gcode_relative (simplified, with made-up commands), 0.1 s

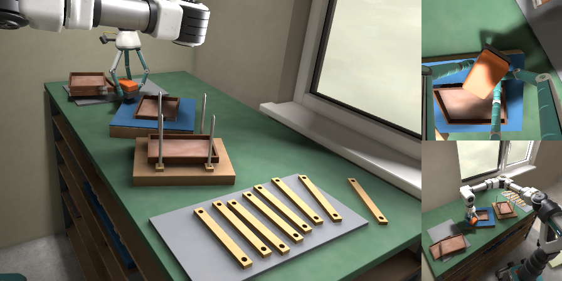R 477 -412 878, -6 -4 -100, 73 -69 -1, 36, tips 0 -42 199, 6 15 194, -4 14 194. Base. Camera -722 -491 1290, 88 -16 -44, -14 -99 8

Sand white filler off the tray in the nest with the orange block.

G91 G1 X-7.9 Y1.7 Z-5.1 A-0.2 B-0.1 C2.0 S20.8
